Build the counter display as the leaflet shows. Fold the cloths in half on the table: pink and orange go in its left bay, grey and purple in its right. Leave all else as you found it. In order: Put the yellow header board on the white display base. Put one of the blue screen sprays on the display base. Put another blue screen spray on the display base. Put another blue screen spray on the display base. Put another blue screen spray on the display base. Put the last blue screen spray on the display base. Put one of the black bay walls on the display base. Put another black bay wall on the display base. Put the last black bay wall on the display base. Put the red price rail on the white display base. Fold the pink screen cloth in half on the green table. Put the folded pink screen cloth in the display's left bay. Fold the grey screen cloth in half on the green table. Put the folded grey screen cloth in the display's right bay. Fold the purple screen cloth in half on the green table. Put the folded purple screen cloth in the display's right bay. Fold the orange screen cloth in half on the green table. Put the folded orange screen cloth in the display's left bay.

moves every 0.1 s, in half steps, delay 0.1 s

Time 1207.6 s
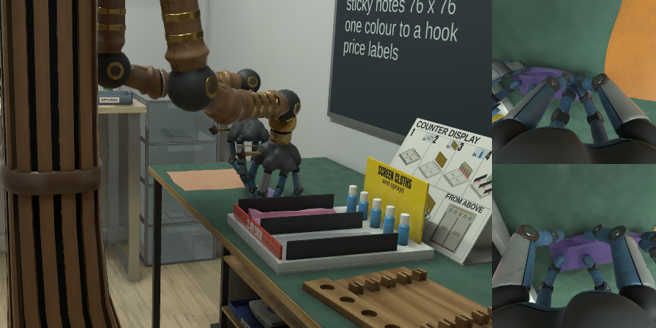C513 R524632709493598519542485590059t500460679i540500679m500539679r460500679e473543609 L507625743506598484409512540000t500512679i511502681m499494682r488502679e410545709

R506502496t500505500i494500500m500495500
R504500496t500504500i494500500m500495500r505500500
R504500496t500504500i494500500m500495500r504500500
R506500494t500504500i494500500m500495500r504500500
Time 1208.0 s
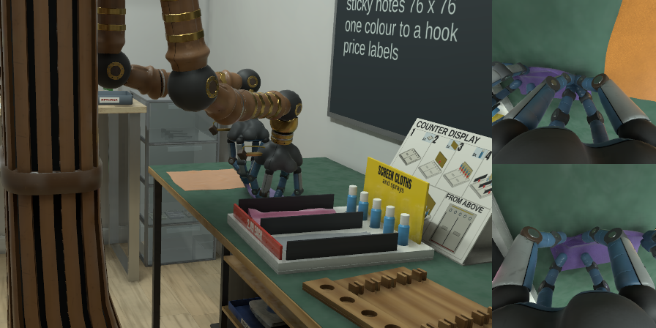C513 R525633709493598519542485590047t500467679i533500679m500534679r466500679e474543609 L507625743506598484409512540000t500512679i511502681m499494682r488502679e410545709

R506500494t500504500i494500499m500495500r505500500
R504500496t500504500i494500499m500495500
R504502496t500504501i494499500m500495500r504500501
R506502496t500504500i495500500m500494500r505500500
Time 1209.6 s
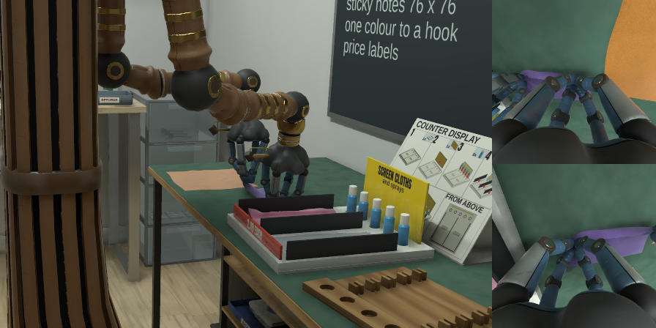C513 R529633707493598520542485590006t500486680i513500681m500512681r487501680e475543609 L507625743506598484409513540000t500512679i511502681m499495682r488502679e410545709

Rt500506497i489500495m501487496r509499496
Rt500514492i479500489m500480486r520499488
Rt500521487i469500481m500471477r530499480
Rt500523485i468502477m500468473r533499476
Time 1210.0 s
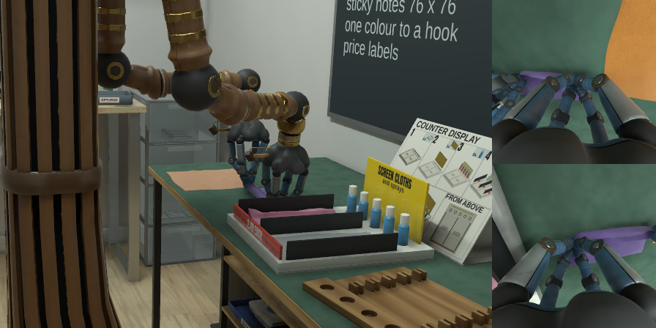C513 R529633707493598520542485590001t500487680i510498680m500508682r488501681e475543609 L507625743506598484409512540000t500512679i511502681m499495682r488502679e410545709

Rm500467475
Rr532498478
hold
R498502498
R498496498
R498488498
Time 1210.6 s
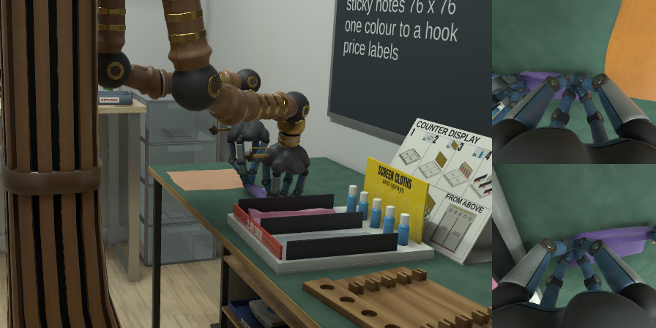C513 R529633707493598520542485590000t500489679i509499679m500509681r489502680e475543609 L507625743506598484409512540000t500512679i511502681m499495682r488502679e410545709

R496482498t500520487
R496480498498500498500t500515491i476500485m500474483r522502486
R496478498t500509495i484500491m500482489r514501492
R494478500498500500500t500511494i482500490m501480488r516501490
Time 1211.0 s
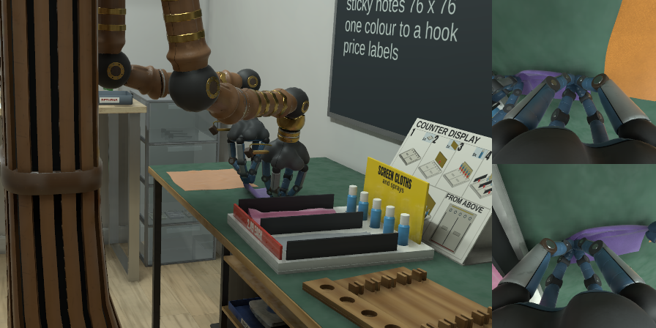C513 R529630706494598519542485590000t500490679i509500679m499510681r491499679e474543609 L507625743506598484409512540000t500512679i511502681m499495682r487502679e410545709

R494478500496500500500t500513492i479500487m501477485r519501487
R494482498496500500500t500515490i476500484m501474482r523501485
Rt500517489i473500482m501471480r525501483
Rt500519488i471500480m501468478r528500481
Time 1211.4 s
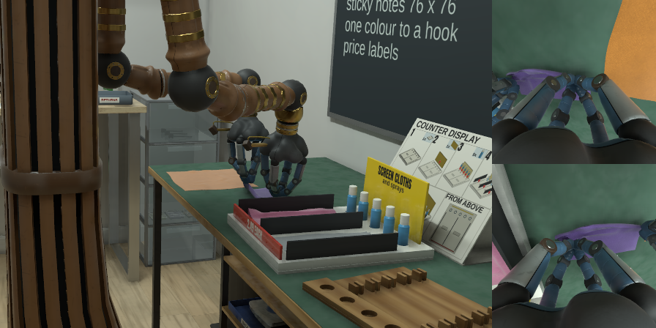C513 R528625706494598517542487590001t500489679i509500680m499510681r490500679e474543609 L507625743506598484409512540000t500512679i511502681m499495682r487502679e410545709

Rt500521487i469500478m501466476r530500479
hold
Rt500520487r529500479
R498496500t500510492i482500486m501479484r517500486 L500496498
R498494498502500500500t500491498i510500499m501504494r491500498 L500490498
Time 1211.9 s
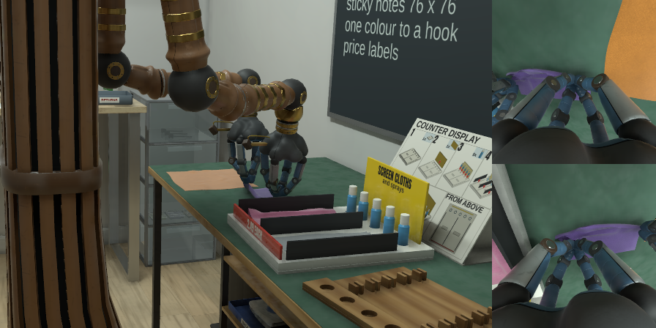C513 R528625706494598517542487590001t500490679i509500679m499510681r491500679e474543609 L507625743506598484409512540000t500512679i511502681m499495682r487502679e410545709

R498494498504500502500t500478500i520500499m501522500r473500502 L500484498
R498492498506500502500t500482502i523500502m501524500r476501502 L500482496502500498500
R498490498508500503500t500484502i519500502 L502478496
R496490498510500503500m500509500 L502472496500500498500
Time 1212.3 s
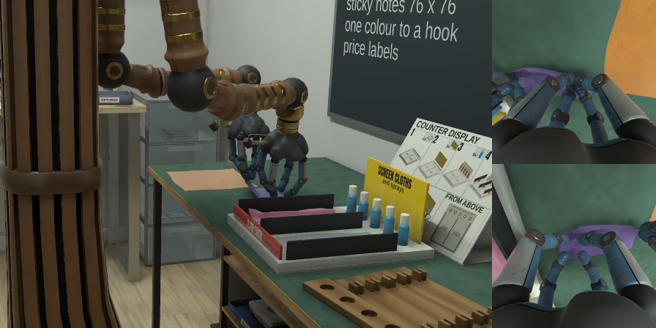C513 R528624707493598520542485590039t500471679i527500679m500529679r469500679e473544608 L508622743507599484409513540000t500512679i511502681m499495682r487502679e409545708

R496488498512500505500t500496500i505500500r498500500 L504466496500500496500
R496486498514500505500 L502464496502500496500
R496486498514500505500 L504462496502500496500
R496488498514500505500 L504462496500500496500
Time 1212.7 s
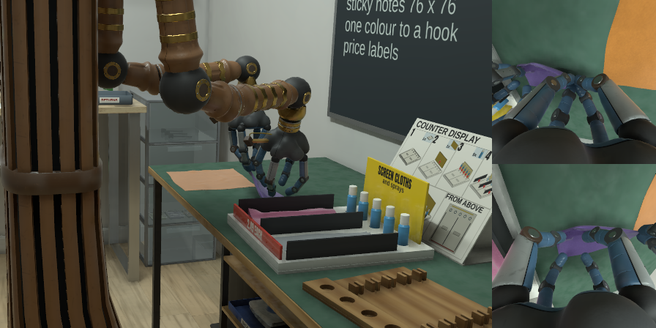C513 R527621707489595529542478588049t500465679i535500679m500534679r466500679e470544606 L509615743510598485410515540000t500512679i511502681m499495682r487502679e408545708

R498488498514500505500 L502464494500500496500
R496488498516500507500 L502464494502500496500
R494490498516500507500 L504462494
R496492500516500505500 L504462494502500496500
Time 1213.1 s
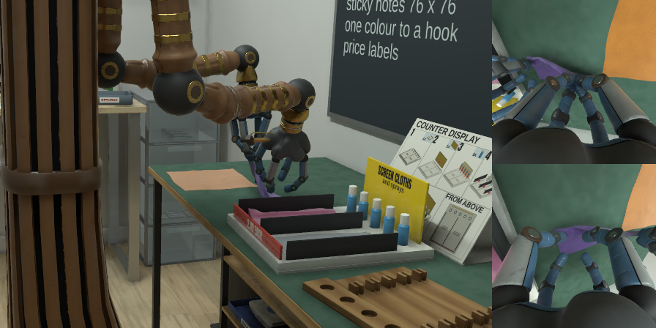C513 R526618707485590540544470585049t500465679i535500679m500535679r466500679e466545603 L510605742513598487410517540000t500512679i511502681m499495682r487502679e407545708

R496490502516500505500 L504464494
R494490504516500507500 L504464494502500496500
R494492506517500507500 L506464494502500494500
R496492506518500505500 L504466494502500496500
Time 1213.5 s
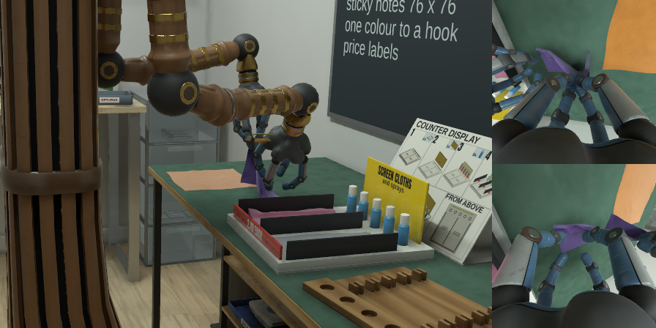C513 R525617709481585549545463581049t500465679i535500679m500535679r466500679e464545602 L511598741516598488411519541000t500512679i511502681m499495682r487502679e406545708

R494492506516500505500 L505466492504500496500
R493492508516500507500 L505466492504500496500
R493492508516500505500 L503470492502500496500
R496494506514500505500 L502474494502500496500
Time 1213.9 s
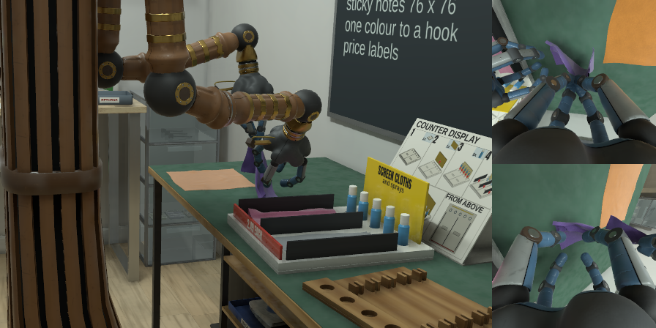C513 R524615711478577559547455576049t500465679i535500679m500535679r466500679e462545601 L513591740519598491411521541000t500512679i511502681m499495682r487502679e406545707

R496496504510500505500 L502480494502500498500
R496496504508500503500 L502482496502500498500
R496498504508500503500 L502486496502500498500
R496498502506500502500 L500492496
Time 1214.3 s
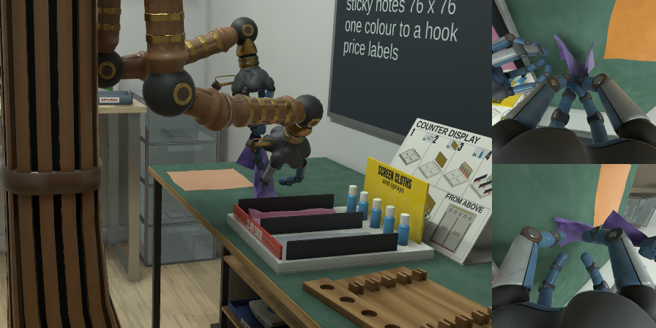C513 R523614712476572565548451573049t500465679i535500679m500535679r466500679e462545601 L514587740521598493412522541000t500512679i511502681m499495682r487502679e406545707

hold
hold
hold
hold
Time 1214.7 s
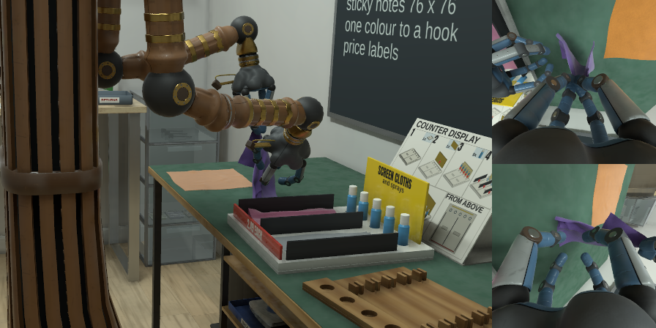C513 R523614713475571566549450572049t500465679i535500679m500535679r466500679e462545601 L514586739521598493412522541000t500512679i511502681m499495682r487502679e406545707

hold
hold
hold
hold
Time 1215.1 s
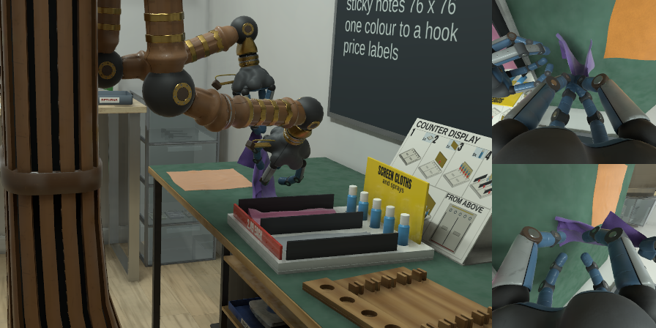C513 R523614713475571566549450572049t500465679i535500679m500535679r466500679e462545601 L514586739521598493412522541000t500512679i511502681m499495682r487502679e406545707

hold
hold
hold
hold
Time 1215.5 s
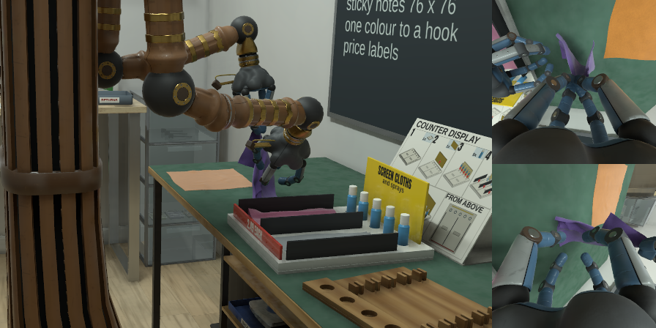C513 R523614713475571566549450572049t500465679i535500679m500535679r466500679e462545601 L514586739521598493412522541000t500512679i511502681m499495682r487502679e406545707

hold
hold
hold
hold
L498494498500498500500
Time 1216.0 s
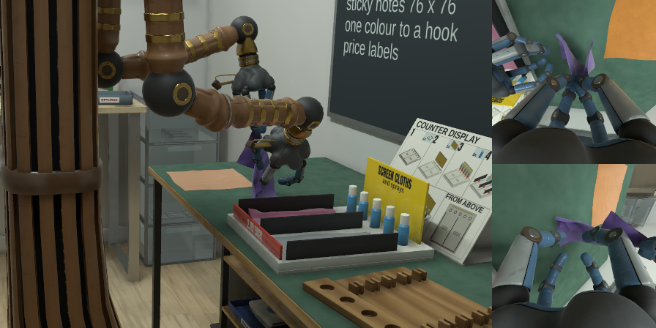C513 R523614713475571566549450572049t500465679i535500679m500535679r466500679e462545601 L514586739521598493412522541000t500512679i511502681m499495682r487502679e406545707

R498498498502500500500 L500490498500494500500
R498498498504500500500 L502488498500492500500
L502486498500490502500
R500498498504500502500 L502484496500486502500
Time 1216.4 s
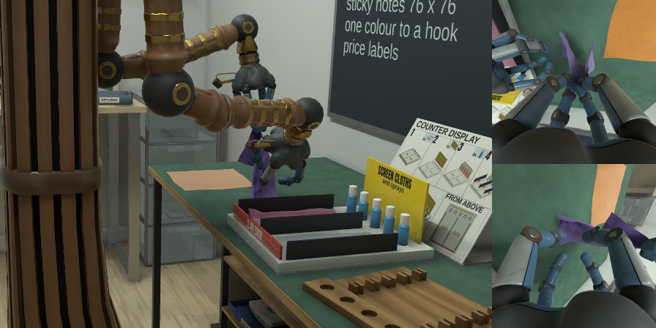C513 R523614713475570567549449571049t500465679i535500679m500535679r466500679e461545600 L514585739521598493410522538000t500512679i511502681m499495682r487502679e406545707

R500496498504500502500 L504482496500482502500
R500496496506500502500 L504480496498478504500t500489493i479498487m501520489r517498490
R498496496506500502500 L504478498498476504500
R498498496506500500500 L506478498498478502500t500487492i476498485m501523487r519498488
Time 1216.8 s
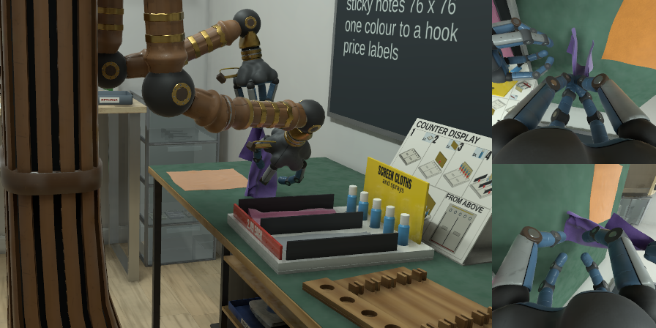C513 R523613712474567569549448570049t500465679i535500679m500535679r466500679e461545600 L515581739520598495405520525000t500512679i511502681m499495682r488502679e409545708

R498498498506500500500 L506482498498478502500t500484491i473498483m501526484r522498486
R498498498506500502500 L504486498498476504500t500482490i470498480m501529482r525498484
R500496498504500502500 L502488500498476504500t500484491i473497483m501526485r522498487
R500498498504500502500 L502490500500476502500t500482489i470497480m500529482r525498484
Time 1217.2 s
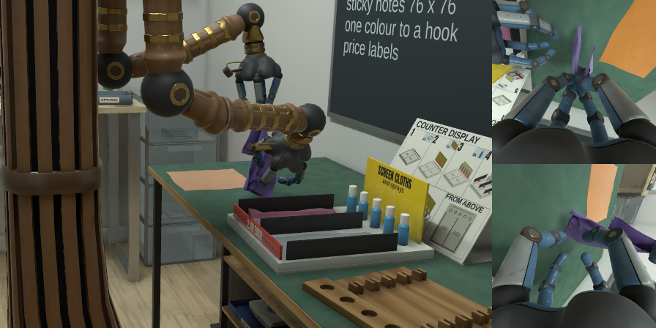C513 R523613712473564572550445567049t500465679i535500679m500535679r466500679e461545600 L517577739518598497402518507000t500512679i511503681m500496681r488502679e412545708

R498498498504500502500 L502492500500476502500t500481488i468497478m500532480r527498482
R498498498504502500500 L502492500498476502500t500479486i465497475m500535477r530498479
R498498498506502500500 L502492500498476500500
R498498498506502502500 L502492500498476500500
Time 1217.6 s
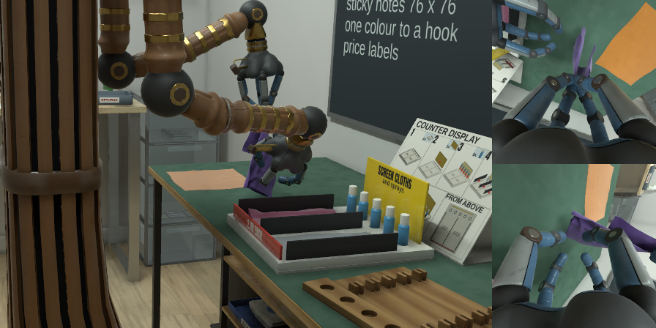C513 R523613712473561574551444565049t500465679i535500679m500535679r466500679e460545600 L518575740517599500402517486000t500511679i511503681m499496681r488502679e414546709

R500498498504502502500 L502492500498476502500
R500498498504502500500 L502492502498476502500t500480487r528496480
R500498498504502500500 L502494502498476500500
R498498498504502502500 L500494500498476500500
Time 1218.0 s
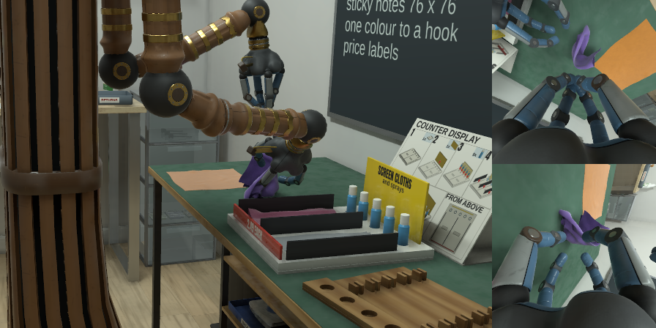C513 R523612712473559576553443563049t500465679i535500679m500535679r466500679e460545599 L518574740516599501406515470000t500511679i511502681m500496681r489503678e416546709

R498498500504504502500 L500494500500476500500m501529474r529497480
R498498500504504500500 L500494502500476500500
R498498498504504500500 L500494500498476502500
R498500498 L502494500498476502500m501531475
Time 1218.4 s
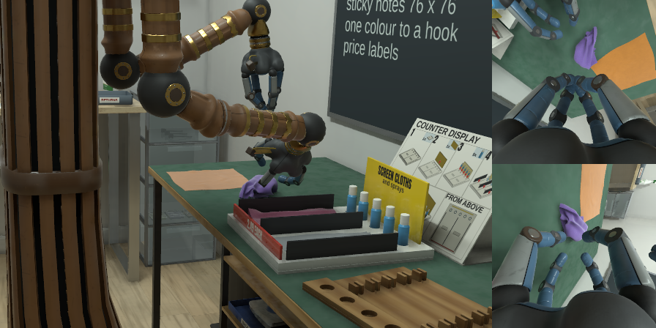C513 R523612712474556579555441560049t500465679i535500679m500535679r466500679e459545599 L519573741516599503413515452000t500509678i510501681m499493681r489501678e417545709

R498500500504502500500 L502496502498478500500
R498498500504504500500 L500498502500480500500m501532476
R496498500 L498498500500482500500
R496498500502502500500 L498498498500484500500
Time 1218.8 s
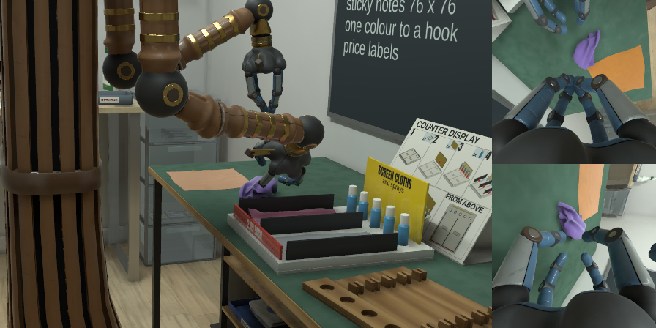C513 R524612712476554581557440557049t500465679i535500679m500535679r466500679e458545599 L519573741514599504423514438000t500509678i510500681m499492680r489501678e418545709

R498498500502502500500 L498498500500486500500
L498498500500490500500
R500500498500502500500 L498498500500494500500
hold
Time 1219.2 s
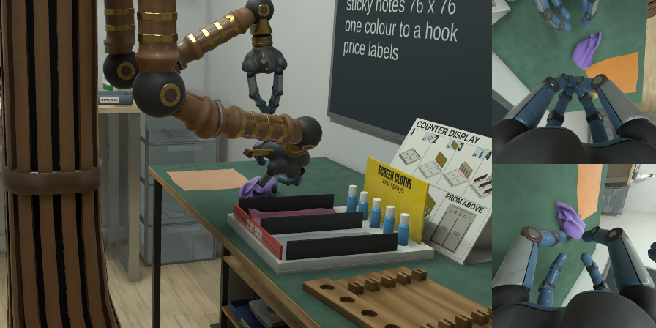C513 R523612713477553581557440556049t500465679i535500679m500535679r466500679e457545598 L519573741513599506430513430000t500509678i510500681m499492680r489501678e419545709

R498498500
hold
hold
R496498500 L498500502500504498500t500483488i467500476m501531476r528499480
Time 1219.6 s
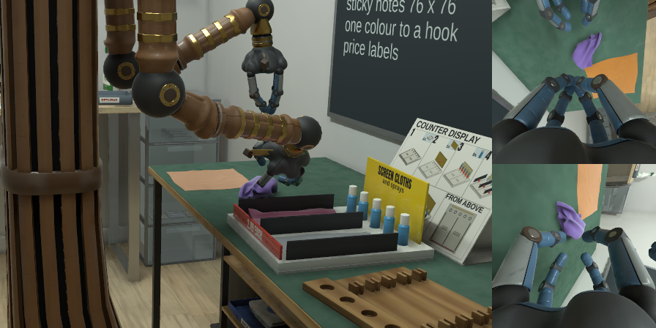C513 R523612713477553582558440555049t500465679i535500679m500535679r466500679e457545598 L519572742513599506431513429000t500509678i510500681m499492680r489501678e419545709

R494498502498502498500 L498500506500506498500t500492493i479500484m501518486r517499487
R492498505494504496500 L497498510500510498500t500511499i505500495m501493495r494499497
R489496507492504495500 L497498512500516498500t500524503i523500501m501476499r478499501
R489496507490506495500 L497500516502520498500t500518502i524500500m501475501r478499502
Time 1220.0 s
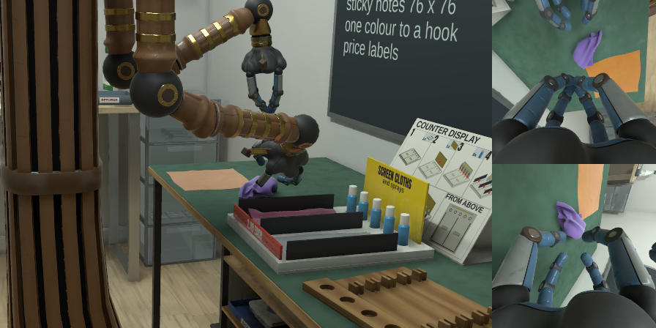C513 R523612713479555581558440556049t500465679i535500679m500535679r466500679e455545598 L519573743515599505427514433000t500511676i511500679m499491678r488501676e418545709

R487496509488508493500 L497502518502524498500t500516502
R485496513487508491500 L494504522502528496500t500507500m500491501
R485496515485510491500e480498502 L494504526502530496500
R483496515485510491500 L494504526502530496500
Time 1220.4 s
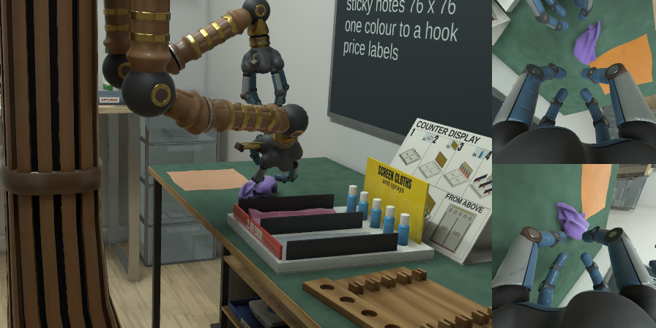C513 R521612716486563576558443558049t500465679i535500679m500535679r466500679e451545597 L519573747517598503417516447047t500534679i534500679m500467679r467500678e418545710

R483496515485510491500 L494506524502530494500
R483498515485510491500 L494510522500532494500
R483498515485510491500 L494510522500532496500
R483500515484510493500 L494510522502532496500
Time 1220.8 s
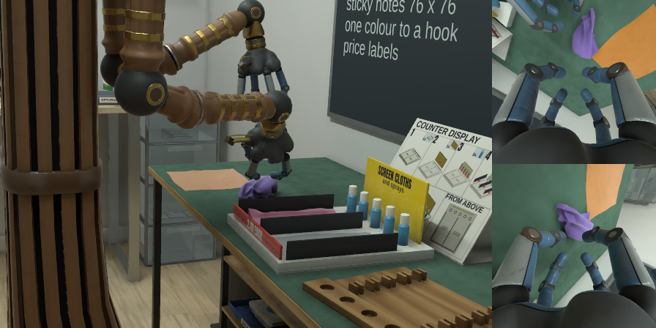C513 R518612719496573569559446560049t500465679i535500679m500535679r466500679e448545597 L518575753521598499407520469049t500535679i535500679m500466679r466500679e417545710

R485498517486510493500 L495510520502532494500
R485498515487510491500 L495510520500530494500
R485498515487512491500 L495512520500530496500
R485498515487512491500 L493512517500532496500
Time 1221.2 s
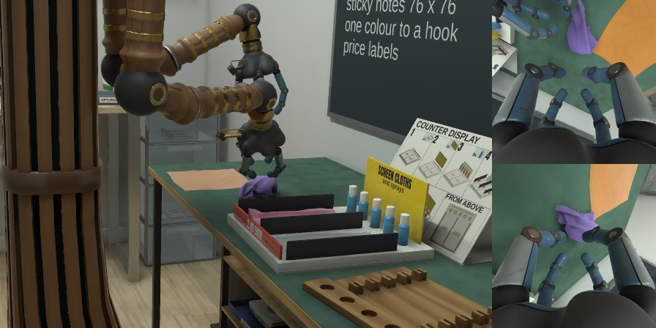C513 R515612723506580560560450562049t500465679i535500679m500535679r466500679e448545598 L517578758524597494403524493049t500535679i535500679m500466679r466500679e417545711

R485500515486510493500 L493512517500532494500
R485500515486510493500 L493514516500530494500
R483502515486510493500 L493514516500530496500
R485504513486510493500 L493516514498532496500
